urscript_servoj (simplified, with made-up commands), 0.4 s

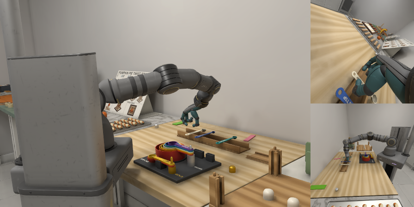R joints 74 77 63 58 -26 71 -87, 477 -289 68, -2 1 -100, 59 80 0, 17, tips 14 18 91, 14 60 92, 6 36 62. Torso joints 595. Base. Camera -895 -378 444, 97 17 -19, 16 -99 -6
servoj([1.2942, 1.3458, 1.1021, 1.0145, -0.4471, 1.2391, -1.5220])
rq_move(201)
set_thumb([0.014, 0.018, 0.091])
set_index([0.014, 0.060, 0.092])
set_middle([0.006, 0.036, 0.062])
set_torso([0.595])
set_base([0.000, 0.000, 0.0000])

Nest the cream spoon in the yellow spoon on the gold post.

servoj([1.1704, 1.4229, 1.0704, 0.8349, -0.4461, 1.1837, -1.4756])
set_middle([0.006, 0.036, 0.063])
